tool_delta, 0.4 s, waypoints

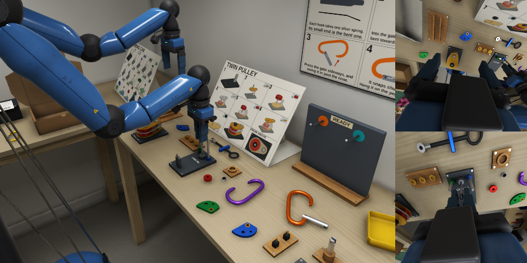R -9 551 933, 1 100 1, 55 0 -84, 17. L -110 381 1196, 0 100 0, 63 0 -78, 94. Base. Camera 652, -2 49 87, 100 4 0

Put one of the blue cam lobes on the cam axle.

R492533459500501500537 L500500500 B500500500
